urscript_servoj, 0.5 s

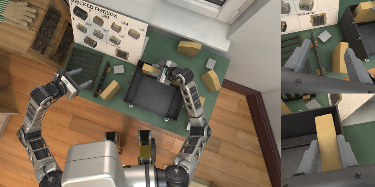R joints 33 34 -18 96 -111 82 -43, 524 -178 187, 33 59 -74, 91 -39 10, 32. L joints 46 39 -23 117 -110 90 0, 478 140 322, 45 -53 -72, -76 -64 0, 60. Torso joints 393. Base. Camera 307 -111 1184, 10 0 -100, -5 -100 -1
servoj([0.5752, 0.5860, -0.3185, 1.6823, -1.9445, 1.4354, -0.7581]) # right
rq_move(181) # right
servoj([0.8096, 0.6771, -0.3937, 2.0486, -1.9231, 1.5663, 0.0062]) # left
rq_move(116) # left
set_torso([0.393])
set_base([0.000, 0.000, 0.0000])

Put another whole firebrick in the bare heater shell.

servoj([0.5216, 0.5685, -0.3106, 1.6585, -1.9716, 1.3938, -0.8123]) # right
rq_move(255) # right
servoj([0.8076, 0.6783, -0.3924, 2.0505, -1.9228, 1.5654, 0.0060]) # left
set_base([0.000, 0.000, -0.0004])
